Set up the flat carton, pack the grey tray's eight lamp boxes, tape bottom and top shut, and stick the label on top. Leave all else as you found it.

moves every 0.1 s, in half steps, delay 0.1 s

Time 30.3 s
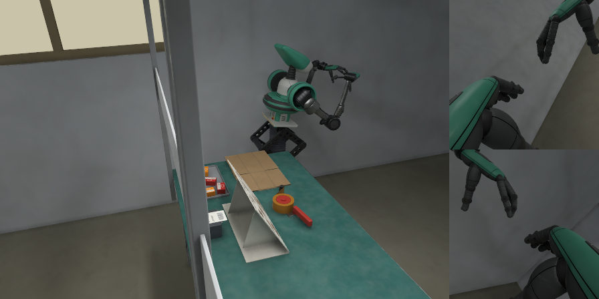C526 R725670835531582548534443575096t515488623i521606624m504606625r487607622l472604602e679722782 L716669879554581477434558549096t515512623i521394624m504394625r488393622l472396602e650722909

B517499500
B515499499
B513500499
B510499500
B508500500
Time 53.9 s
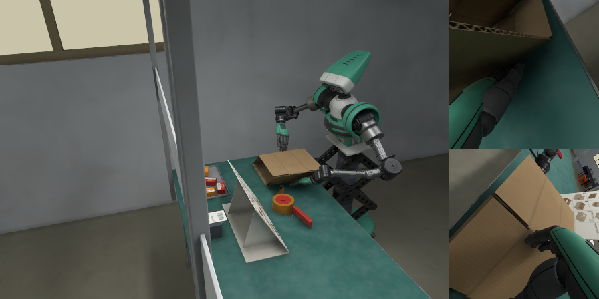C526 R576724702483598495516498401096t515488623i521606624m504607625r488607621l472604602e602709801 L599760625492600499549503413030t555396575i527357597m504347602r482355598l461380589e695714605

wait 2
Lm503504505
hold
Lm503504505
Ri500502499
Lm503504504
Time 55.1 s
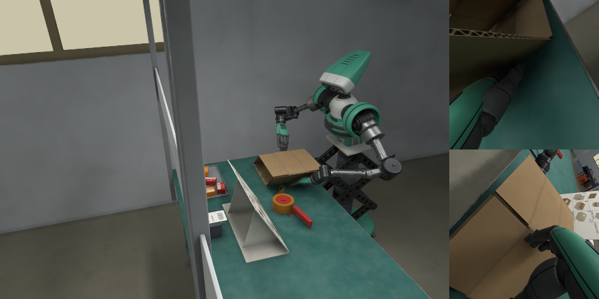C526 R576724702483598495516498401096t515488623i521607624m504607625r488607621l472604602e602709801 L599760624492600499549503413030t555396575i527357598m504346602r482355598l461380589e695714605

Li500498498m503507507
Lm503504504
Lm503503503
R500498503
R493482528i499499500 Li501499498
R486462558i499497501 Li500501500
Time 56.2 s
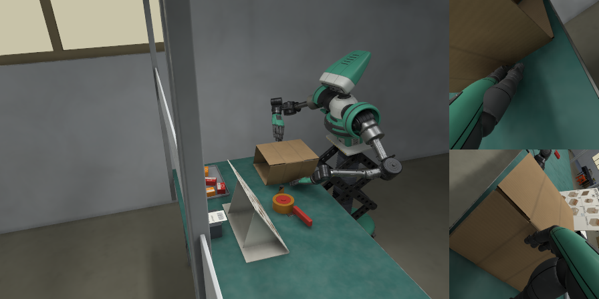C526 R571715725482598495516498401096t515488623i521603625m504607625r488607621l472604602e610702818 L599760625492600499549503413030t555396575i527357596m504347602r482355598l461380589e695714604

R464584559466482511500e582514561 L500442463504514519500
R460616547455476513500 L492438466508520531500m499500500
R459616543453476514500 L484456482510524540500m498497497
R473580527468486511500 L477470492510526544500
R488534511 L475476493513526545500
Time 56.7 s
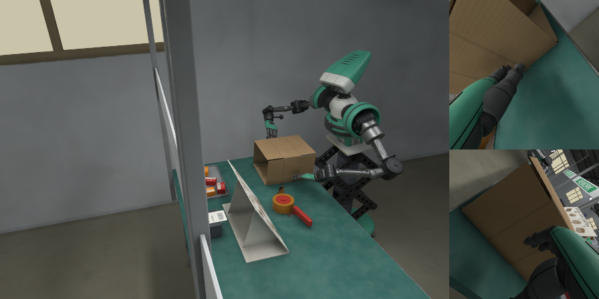C526 R561737737478589461533469411096t515488623i520602625m504607625r488607621l472604602e627710826 L597749619469595508532519407029t555396575i527357597m505348603r482355598l461380589e697717607

L475476493513526545500
L476478495513528545500
L475478496512528546500
L475480496512526543500
L483486497509516528500
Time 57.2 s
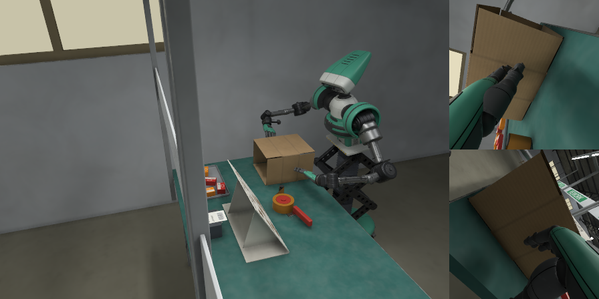C526 R561739738476588459534468412096t515488623i520602625m504607625r488607621l472604602e627710826 L589742618438573530497536407030t555396575i527357597m505347602r482355598l461380589e689725612

L492494499504506512500
hold
hold
hold
hold
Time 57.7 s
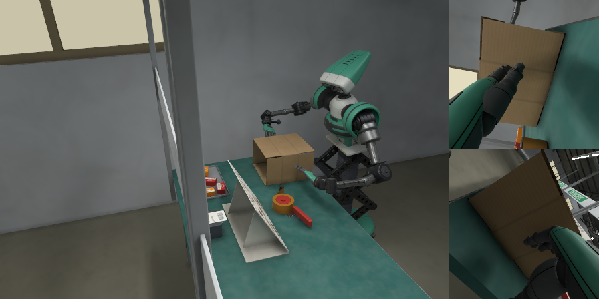C526 R561739738476588459534468412096t515488623i520602625m504607625r488607621l472604602e627710826 L587740618434566535489539408030t555396575i527357597m505347602r482355598l461380589e687726613

Lt509506503i499504505m500501502
Lt523529518i497512513m499511510r501505505l500501500
Lt517559537i495527523m499527519r503515513l503504504
Lt485584546i495529521m499538519r504522517l506507507
Lt446588534i497521513m500530512r504526517l508508507
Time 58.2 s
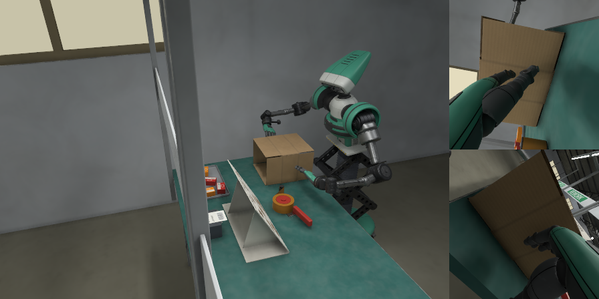C526 R561739738476588459534468412096t515488623i520602625m504607625r488607621l472604602e627710826 L587740618434566535490538408049t577434599i523375614m504365617r484365607l463384593e687726613

Lt448561515i499514506m500518505r503522511l507509507
Lt463532501i500507503m500510502r502516506l505508506
Lt486514497
Lt492506498
Lr500501501
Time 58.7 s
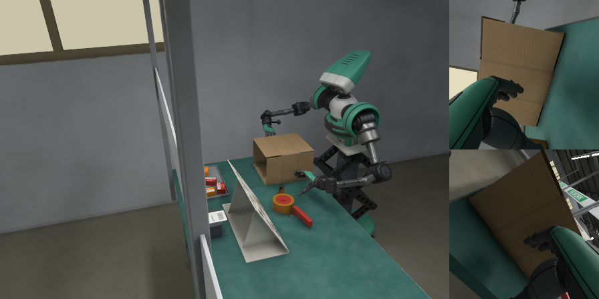C526 R561739738476588459534468412096t515488623i520602625m504607625r488607621l472604602e627710826 L587741618434566535490538408096t519509624i521393624m504392625r488392621l471395602e687726613

R502502499491498512500 L495500514500502500500
R504508499479496528500 L484500532500504500500
R506514498473494540500 L476500545500506500500
R505514496469494543500 L474498546500508500500
R504510482477496532500 L478500548
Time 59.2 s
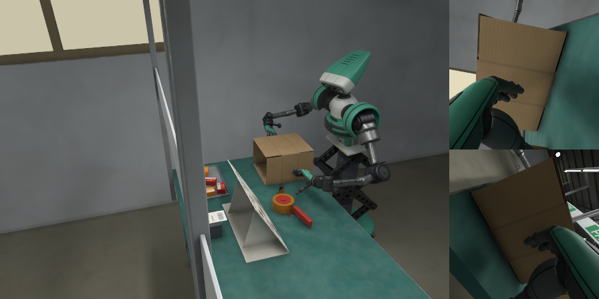C526 R561740737464577448542464417096t515488623i520602625m504607625r488607621l472604602e634713827 L584741624435566537487538409096t516512623i521394624m504393626r488393622l472396602e685726613

R509506461 L484500552500502500500
R508500457 L492500546e503504508
R508498467 L497498532
R504484482501500494500 L499486518501500494500
R506470491504498485500e476482508 L500470510503500488500
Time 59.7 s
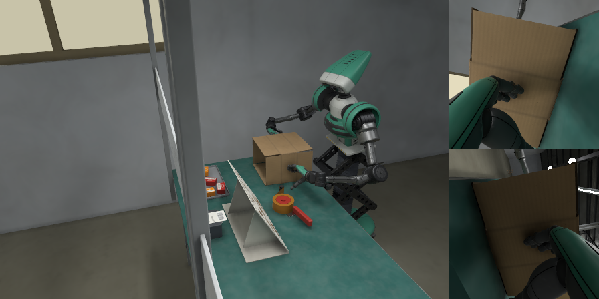C526 R562740729455566440548462421096t515488623i520602625m504603626r487605622l472604602e637719823 L581740635436567538485538409096t516512623i521397625m504395626r488393622l472396602e683727614

R501456494505498476500e467474509 L500456507505500479500
R499454496505498474500i501507498m499506499r500504499 L501452504505500474500i499494498m500495499
R500450493506498468500i501508497m499507499 L500448503508498467500i499493498m500494499r499497499
R497446492509498461500i501508497m499508499r500505499 L498444504509498461500i499492497m500493498
R492442489512498452500i501509497m499508499 L494442502510498453500r499496498
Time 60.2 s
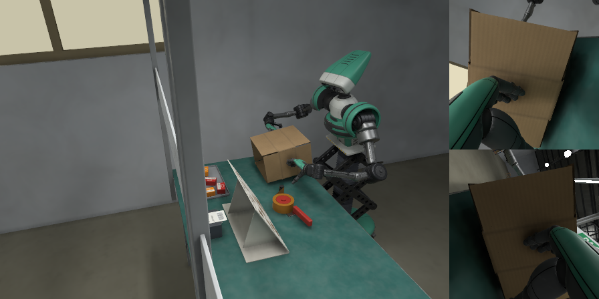C526 R562731729469575442542456421096t515488623i521601626m504602626r488604622l472604602e630714824 L581731635449576541494544410096t515512623i521399626m504398626r488395622l472396602e679723610

R486442488512498446500i501510497m499509499r499505499 L490442500512498446500i500491497m501492498
R481448484513498440500i501510496m499509498 L486448498514498442500i500490496r500495498
R479454481515498437500i501510496m499509498r499505499 L482454499514498438500i500490496m501491498
R475466479516496434500 L480466497514498435500i500490496
R475476479516496434500i501510496m499509498 L478476497516498434500i500490496m501491498
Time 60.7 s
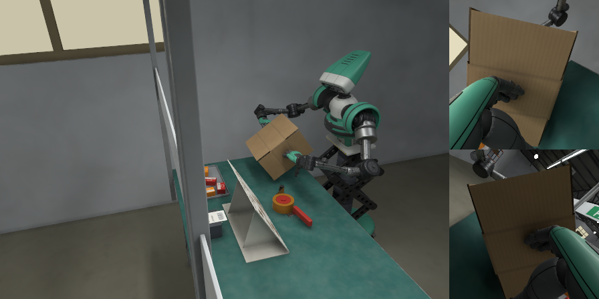C526 R559717727515586451517449416096t515488623i521604625m504605626r488607622l472604602e609709812 L580717634492586550521550416096t515513623i521397625m504396625r487394621l472396602e661711603

R477492479518496437500i501510496r499504498 L480492500515498437500m501491498
R479504481516496441500 L481504501513500440500m501491499r500496500
R484514482515496447500i501508497 L488516504511500447500i500492497m502490499
R488520484514498452500m498509498r499503499 L491522504510500453500
R494524485513498460500e475490459 L495526506509500458500
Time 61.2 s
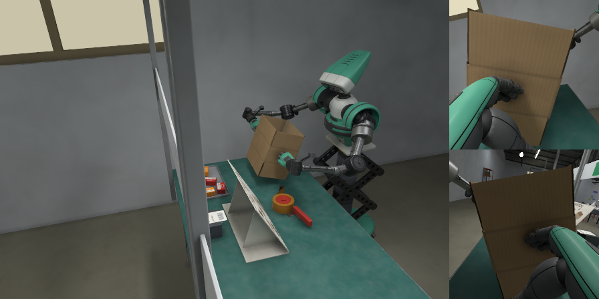C526 R554717725558572462494457410096t515488623i521604624m504605625r487607621l472604602e599706797 L577717631533572561548542424096t515513623i521395624m504395625r487393622l472396602e647708607

R495526486511496467500i500507498 L497526510507502465500i500495498
R499528488510496473500i500505498 L498528511505504474500i500496498
R502532489509496478500m499510498r500502499 L500532510505504476500i500497499m502490498
R504528489507498485500m499510498 L501526512504504485500i500499500
R503514490i501502500m499511498 L502514509i499501501r500496498
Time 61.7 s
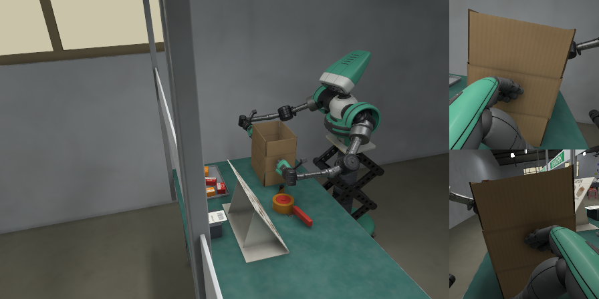C526 R553722725575558467486465407096t515488623i521604624m504605625r487607621l472604602e596705791 L577723631549558565559534427096t515512623i521395624m504395626r488394622l472396602e643708610

R502502506507496502500i500500501 L506504495496504501500i499503501
R497490527508494511500i499498501m497511498r500502500 L511490474488506507500i499502500m499490497
R498470531512494526500i499499500r500499501 L513468470477508517500i500499500r499500500e516466468
R504448522514494539500i499501500m500498500r500498501 L513446483469508528500i501497500m499502500r500502501e528456457
R509438508517492547500i500503499m501493501 L512436499465510533500m499507502r500503501e531460462
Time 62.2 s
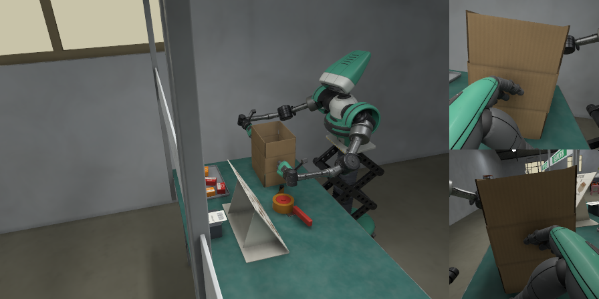C526 R552720729569566472491469405096t515488623i521603625m502615624r487609621l472604602e596702795 L578720627547566558555530422096t515512623i520395624m505385623r487390621l472396602e646703605

R512438503517492550500m502492502 L511438504463510535500m499508502
R510440500516494548500r500499500 L508440504463508535500
R510440500516494548500m501497501 L508440504462508536500
R510442500516492548500 L509440506463508535500
R513442500516492548500e501460524 L509440506463508535500
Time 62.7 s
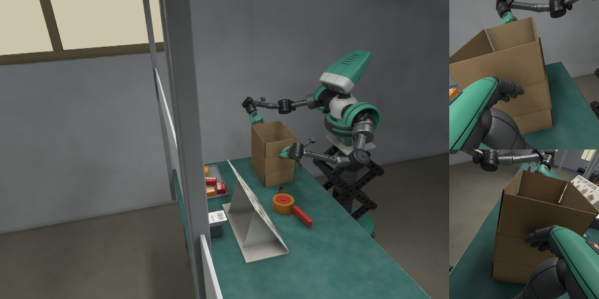C526 R553706730536593487508484402096t515488623i521606624m504607626r487607621l472604602e596693803 L580706627525593528541516410096t515512623i521396625m504393625r488393621l472396602e652695599

R513442500516492548500 L509442506465506536500
R513444500516492548500 L510444507465508536500
R509462498511494534500 L508458504473506525500
R504482499503498515500
R500498500500500503500 L500498500498500501500
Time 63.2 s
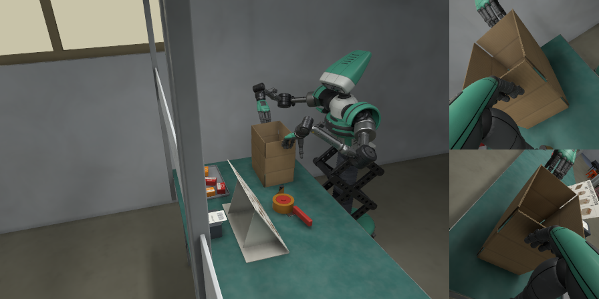C526 R555694730500600500517500402096t515488623i521606624m504606626r487607621l472604602e596686807 L582694627500600499533500406096t515512623i521396625m504393625r488393621l472396602e655690596

hold
L498500501
R494496485500506500500 L470496507500504500500
R484492462500512500500 L430492519500512500500
R486494448500510500500 L426496535502512499500
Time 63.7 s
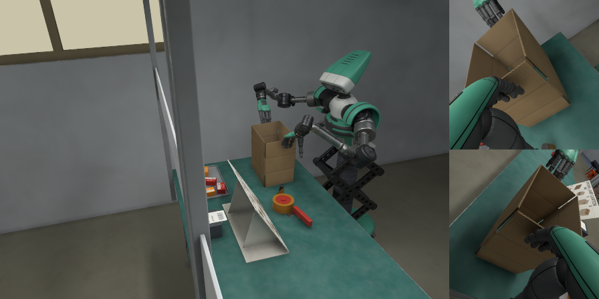C526 R554694729499600500516500401096t515488623i521606624m504606626r487607621l472604602e596686806 L580694627500600500533500406096t515512623i521396625m504393625r488393621l472396602e653690596

R495502446 L456502548
R508510447500502500500 L484512552
R514518448m499503499 L492518553
R512528452 L492526550i500495498m500496499
R507536455i499506499m499504499 L492536546i500493498m500495500
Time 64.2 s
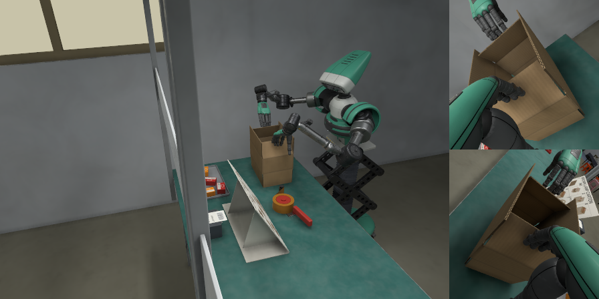C526 R554695717500600500511500401096t515488623i521601625m504604626r487607621l472604602e592686798 L569695638500600500528500404096t515512623i521400626m504397626r488394622l472396602e641691603

R505546464i499507498m499504499 L493546538i500492497
R505552469i499507497 L494554529i500494498m500492500
R505554479503500500500m499505499e503516498 L497556520497502500500i500499500m500492499
R503556488507500500500i500501500 L498556511492500499500i500502501
R500552497511500502500i501501500m500505500 L500552503488500497500
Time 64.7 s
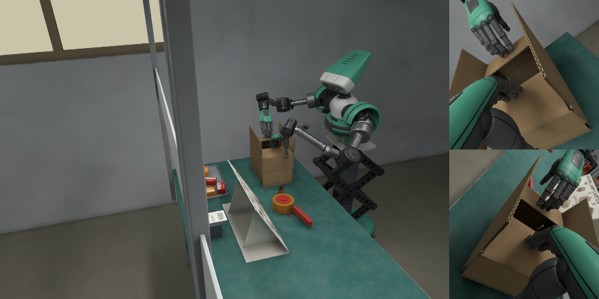C526 R555706708499600500511500401096t515488623i520605624m503606625r487607621l472604602e592691795 L567706646500600499527499404096t515513623i521392623m504391625r488393621l472396602e642697605

R498550504514500502500m501504500 L501550494486500498500
R497544512517500503500 L502542489485500496500m500501500
R496538518521500505500m501499500 L504534485482500496500
R497528520524500505500i500499500m500498501 L504526482476500495500m499502500
R495522521526500505500m500497501 L503520480474500495500m499503500
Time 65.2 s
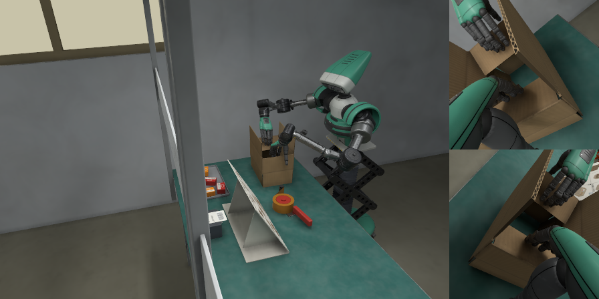C526 R555716710497599513510513401096t515488623i521607624m504610624r487607621l472604602e592691794 L568717644502599486527486405096t515512623i521393624m504390625r488393621l472396602e642698605

R495516521528500504500m500497501 L503514480474500495500m500503501
R495512521527500503500 L503508480476500495500i500502501m500503501
R496508518522500503500m500498501 L503504483479500495500m500503501
R496504515518500504500 L502502486483500497500m500504501
R498504511i500502499m500498500 L501500492489500498500m500504501
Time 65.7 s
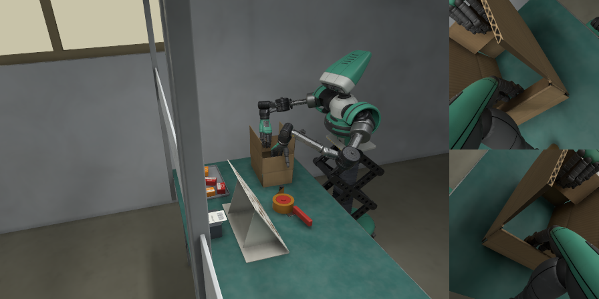C526 R553719715493594533510533406096t515488623i521604625m504607626r487607621l472604602e590688791 L569719639507594467526466410096t515512623i521393624m504391625r488393621l472396602e640696605

R499502506506500501500 Li499502501
Ri500503499 Lm500505501
Rm500498500
Ri500503499
hold
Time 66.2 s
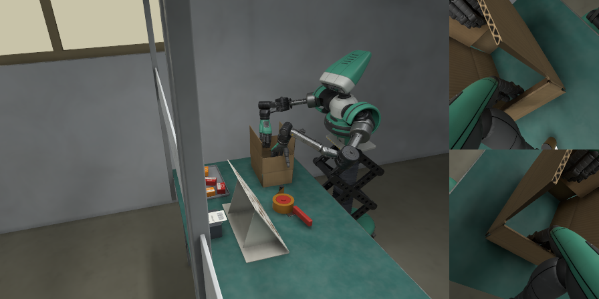C526 R553719716493593536510537407096t515488623i521606624m504607625r487607621l472604602e590688791 L569719638507593464526463411096t515512623i521395625m504393625r488393621l472396602e640696605

Ri500501500
Ri500499500
Rm500497501r500499501
hold
Li500499500
hold
Rm500496501
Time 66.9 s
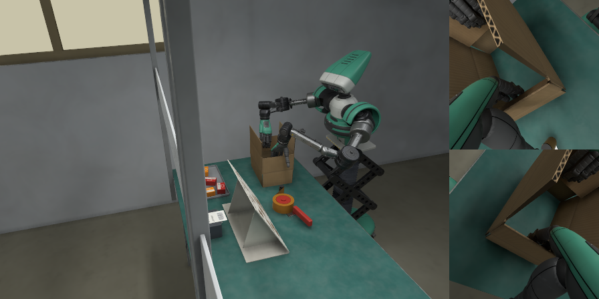C526 R553719716493593536510537407096t515488623i521606624m504607625r487607622l472604602e590688791 L569719638507593464526463411096t515512623i521395624m504394626r488393621l472396602e640696605

hold
R502498493492500499500 L499498506510500503500
R504496485479500495500m499496501 L497496517521500505500m499504500e510500493
R506490478468500494500 L496490525530500507500e512506493
R507482475465500493500 L495482526535498507500
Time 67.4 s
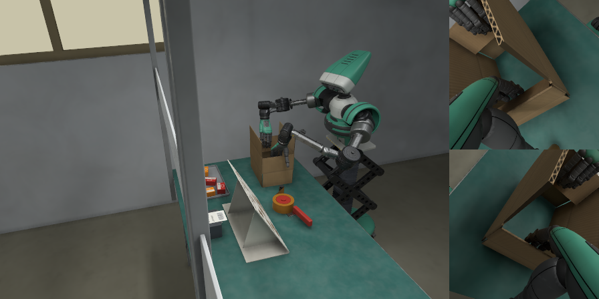C526 R554719713495597524511524404096t515488623i521606624m504606626r487607622l472604602e591690793 L568719641504597475527475407096t515512623i521394624m504395625r488393621l472396602e642696604

R507472475468500494500m500497500 L496472525534500505500m500502500
R503462478474500495500 L497464522526500505500
R502456486479500495500 L497456517521500505500
R502450493482500496500m500499500e499488508 L500450507517500503500m501500500
R501448504m500501500 L500446497511500502500
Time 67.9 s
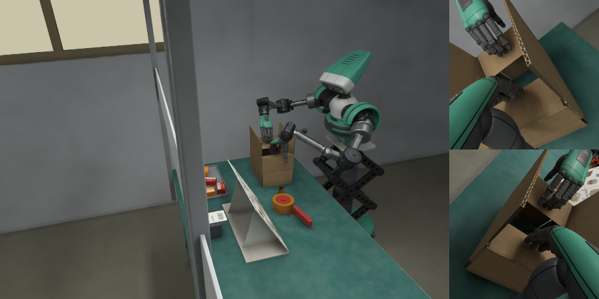C526 R555709708499600502511502401096t515488623i521606624m504604626r487606622l472604602e592691795 L567709647500600498527498404096t515513623i521394624m504396625r488393621l472396602e642697604

R500446513494500499500m500502500 L502448489506500501500m500498500
R500462510m500503500 L503462490m500498500
R501484504
R500496500
L500500500
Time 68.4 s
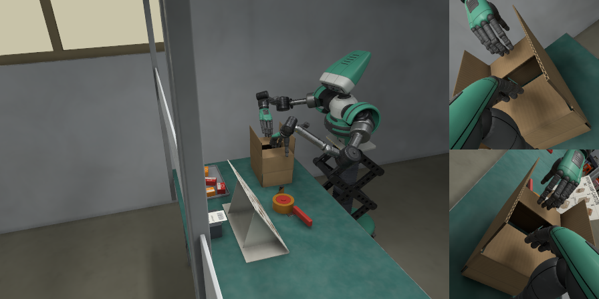C526 R555702709500600499511499401096t515488623i521606624m504606626r487606622l472604602e591689796 L567702645500600500527500404096t515513623i521394624m504394625r488393621l472396602e641695604

R500498500t500501500i500497501m500499499l500499500 L500498500
R501460502499508498500t500506502i500488502m500493500r500494500l500495503 L492482496500500503500
R501408502495518496500t500512502i500483502m500488500r500488500l500492504 L482462493499502508500
R508388491490532493500t500515501m500488500 L476448491497504512500
R521406477486544488500i500490500m500488500r500490499l501493503 L473446490497504512500
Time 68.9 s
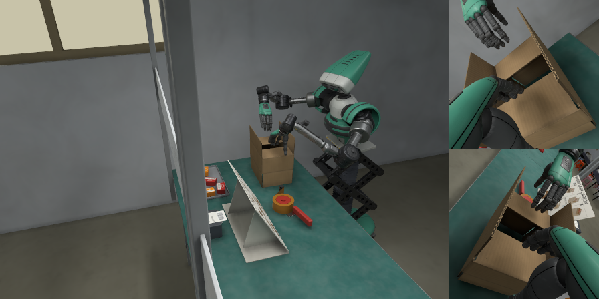C526 R555690709501600497503497400084t515496625i521592626m504598625r487598622l472598605e590685795 L565697644496600499526500404096t515513623i521394624m504394625r488393621l472396602e639693605

R529440466485550486500t500508499i500491499m500488500r500490499l501494503 L470446490497504512500
R533468461482552486500t500509499i500491499m500488500r500489500l500490503 L466450488498502514500
R538488457482552486500t500512500i500489500m500488500r500488500l500486502 L463454487496502515500
R540496456482552486500t500512500i500489500m500488500r500488500e505502514 L459460485495502514500
R540500453483552487500t500511500i500495500m500495500r500488500l500494499 L457468485497502512500
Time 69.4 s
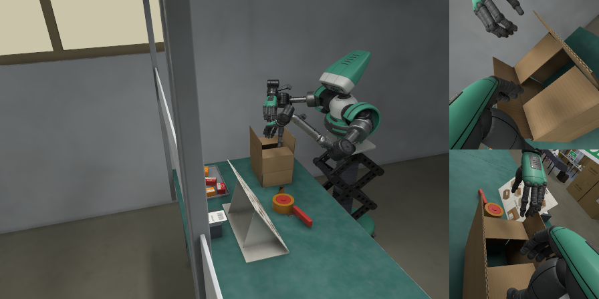C526 R563679699508598481458486410050t515513624i521577625m504579625r487581622l473582611e590682796 L556684641485599497524501403096t515513623i521394624m504394625r488393621l472396602e632686608

R540502453482554486500t500504500i500496500m500495500r500495500l500494499 L450476482497502512500
R540500453482554486500t500502500m500497500r500496500l500497500 L447486482497500512500
R540500453482552486500t500499500i500501500m500499500l500496500 L447494482497500512500
R540500453482552486500t500510498i500495499m500497499 L448504484497500512500
R542500452482552486500t500502500i500499500m500499500 L451512484498500511500
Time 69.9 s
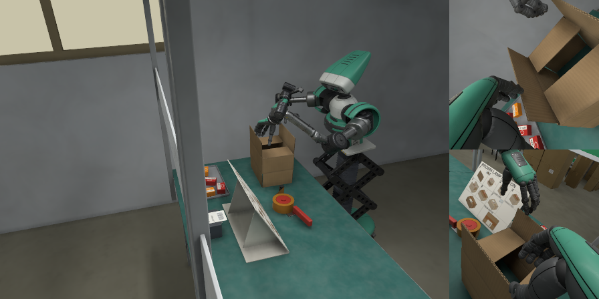C526 R573679687506593463421482442038t515520624i521572625m504573625r487572622l473575609e589681794 L542680636475597495522501403096t515513623i521394624m504394625r488393621l472396602e625679613

R542502452482552486500t500507499i500496499m500497499 L463524487499500508500
R540508453482552486500t500497501i500502501m500500501 L481540491498500507500
R527536453479544485500 L498552497
R510572456476530488500e504544472 L507558500e523536481
R489570468481516491500 L514542502
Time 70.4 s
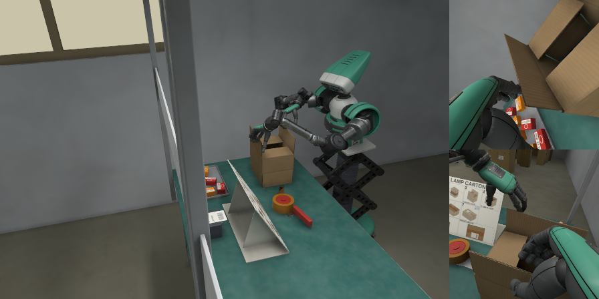C526 R581686673497583445402487485034t515523624i521571626m504571626r488572621l473574609e587684778 L536690634470595494522501402096t515513623i520394624m504394625r488393621l472396602e625683614

R474532485489508496500 L522516506500500497500
R465502493493504500500 L530500507501500494500i501500500
R464496495495502504500 L533498508502500489500
R464500495494502505500 L534502505504500485500i502500500
R462506496494504505500t500503500 L535506507504502482500
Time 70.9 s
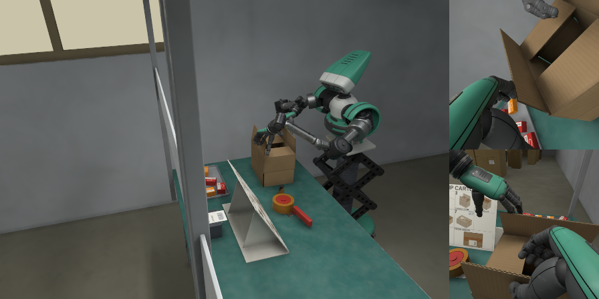C526 R573690669495579439401486490038t515519625i521571626m504571626r488572621l473574609e588688779 L543692635476597495523501403096t515513623i520394624m504394625r488393621l472396602e629686611

R462512496491506504500 L536514508503502480500
R462518496491506504500t500507499m500500499 L539520509503502478500
R464524495491506504500t500509499e506514511 L539530509505502476500
R464528495492506506500t500511499 L536536508504504475500i507499500
R468530497492506506500t500512498 L530542507503504480500i508499500
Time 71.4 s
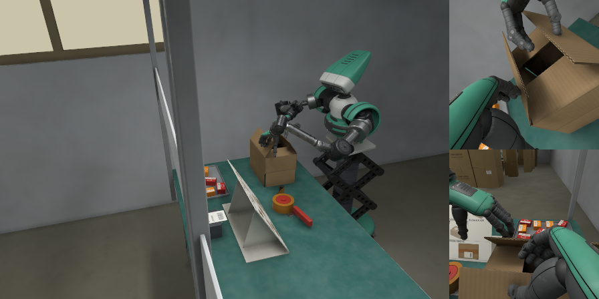C526 R565694668490574433402482495040t515516625i521571626m504571625r488572621l473574609e589692782 L552698637494600499524501403096t515513623i516394623m504394625r488393621l472396602e631688610

R470534497494506505500t500513498 L523542508500504487500i509500500
R473538497492506503500t499514498 L515536504i507501500
R479540498492506503500 L508532501i506504501
R483540500494506505500t496509499 L506524501i503507503
R486538501494506505500 L503516500i500505503m503501501
